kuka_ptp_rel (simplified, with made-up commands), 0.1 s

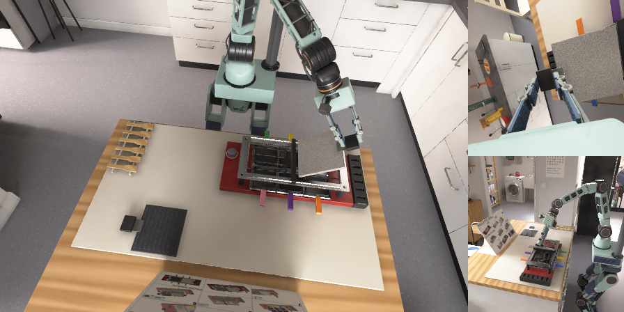R joints -1 12 35 102 21 38 24, 469 385 257, 25 56 -79, 1 -82 -58, 37. Torso joints 354. Base. Camera 1036 79 892, -57 -5 -82, -13 99 4

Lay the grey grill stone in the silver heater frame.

PTP_REL {A1 -2.07, A2 1.00, A3 -1.00, A4 -0.52, A5 -3.12, A6 -0.06, A7 2.55}
GRIP(26.6)
